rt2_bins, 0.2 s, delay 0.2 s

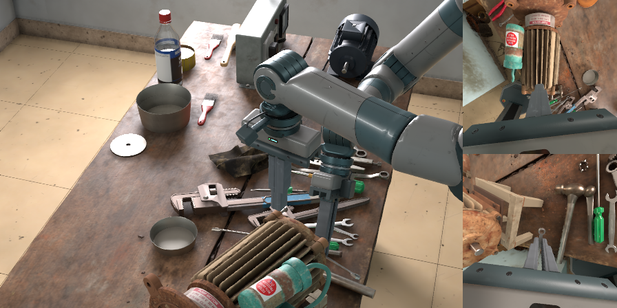R 499 -209 119, 39 38 -84, -74 -42 -53, 9. L 645 -141 375, 0 0 -100, 48 -88 0, 0. Camera 1167 724 1284, -35 -70 -62, -89 46 -2

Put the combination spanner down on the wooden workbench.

0 124 134 121 129 147 104 255 128 128 128 128 128 128 254
